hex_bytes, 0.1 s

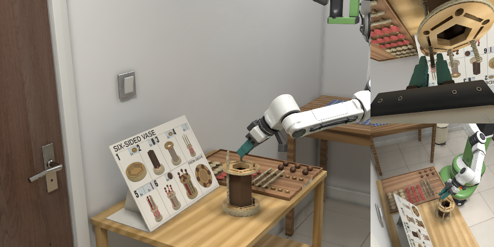R 179 580 1622, -55 75 38, -57 0 -82, 20. Base. Camera 774, -1 28 96, 100 3 0

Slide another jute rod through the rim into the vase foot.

7FF7DA76980A824822C9B800800800
